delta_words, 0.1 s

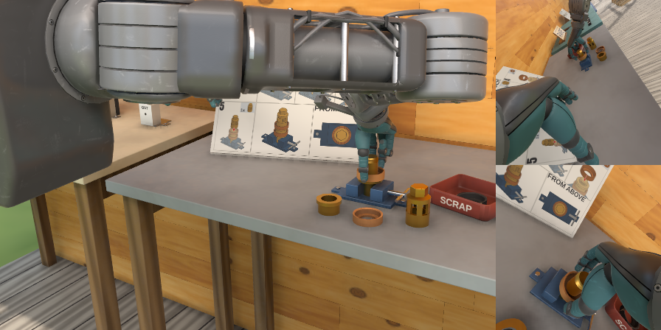R 231 419 1094, 0 100 1, 49 -1 87, 61, tips 16 10 125, 24 86 125, 6 86 126, -10 43 57. L -146 313 1306, 1 100 0, -96 1 29, 96, tips 15 12 123, 21 -106 124, 4 -106 125, -13 -107 122. Base. Camera 483, -1 34 94, 100 4 0

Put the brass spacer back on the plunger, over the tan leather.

R up 3 open 6t500496500i500501500m501501500r500499505 B500500500
